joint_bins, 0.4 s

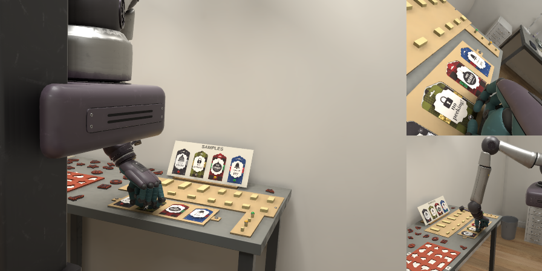R joints -27 72 5 95 126 -48 -13, 431 100 2, 0 0 -100, 1 -100 0, 6, tips 17 31 107, 18 60 108, 7 44 68, -10 41 60, -22 41 55. Torso joints 832. Base. Camera -393 -373 348, 92 36 -15, 37 -93 6

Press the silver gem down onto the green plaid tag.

134 125 134 129 129 136 124 17 128 128 128 128 128 128 128 128 132 128 127 131 128 128 130 128 128 128 128
